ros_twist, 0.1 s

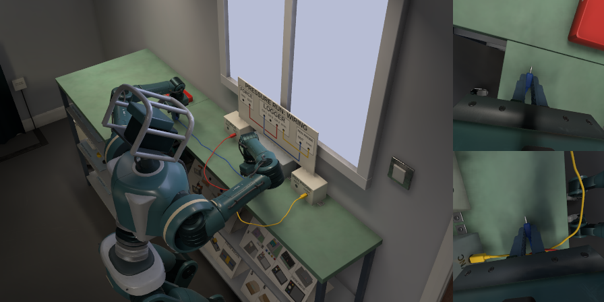R 475 6 25, 2 -26 -97, -100 -7 0, 12. L 448 629 25, 0 25 -97, 100 2 0, 12. Base. Camera -382 -1109 1371, 42 65 -64, 83 -56 -3

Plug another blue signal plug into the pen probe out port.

right_twist: {linear: {x: 0.002, y: -0.025, z: 0.112}, angular: {x: 0.00, y: 0.00, z: 0.57}}
right_gripper: {position: 0.000}
left_twist: {linear: {x: 0.008, y: -0.092, z: 0.114}, angular: {x: -0.01, y: 0.01, z: -0.62}}
left_gripper: {position: 0.000}
cmd_vel: {linear: {x: 0.000, y: 0.000}, angular: {z: 0.00}}
